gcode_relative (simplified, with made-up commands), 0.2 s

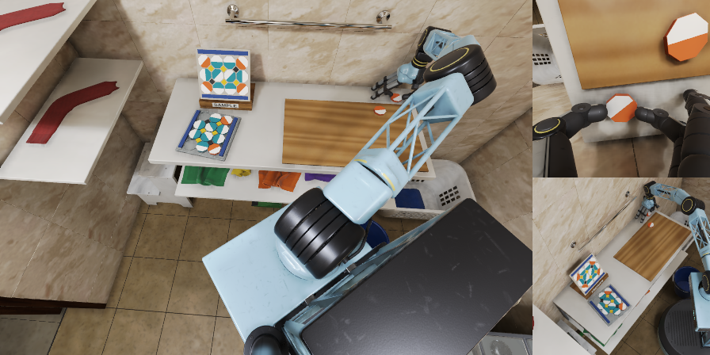R 410 -836 14, 3 2 -100, 72 69 4, 41, tips 0 -33 158, 30 107 170, 0 31 161, -30 107 170. Camera -5 167 854, 40 -26 -88, -55 -84 0

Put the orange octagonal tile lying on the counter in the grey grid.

G91 G1 X-0.5 Y9.4 Z8.2 A0.0 B0.0 C-1.0 S26.1
M100 (index) 0.0 3.5 -2.3
M100 (middle) 0.0 1.0 0.1
M100 (ring) 0.0 3.1 -2.6
